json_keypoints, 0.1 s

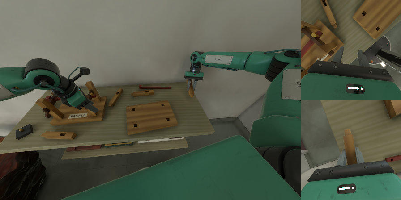R 563 -463 59, -34 14 -93, 38 93 0, 28. L 488 148 173, 12 -24 -96, -90 -44 0, 47. Base. Camera 131 -24 543, 64 -20 -74, -30 -96 0
{"right": {"points": [603.9, -479.6, 171.0, 553.9, -485.2, 59.5, 571.9, -440.9, 59.4]}, "left": {"points": [474.1, 177.0, 288.9, 458.1, 133.1, 173.5, 518.1, 162.2, 173.4]}, "base": [0.0, 0.0, 0.000]}

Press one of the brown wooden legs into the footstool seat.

{"right": {"points": [576.4, -458.9, 188.6, 545.4, -449.4, 72.6, 557.9, -432.5, 72.5]}, "left": {"points": [455.0, 202.1, 274.7, 456.4, 151.9, 160.7, 504.9, 197.7, 160.7]}}
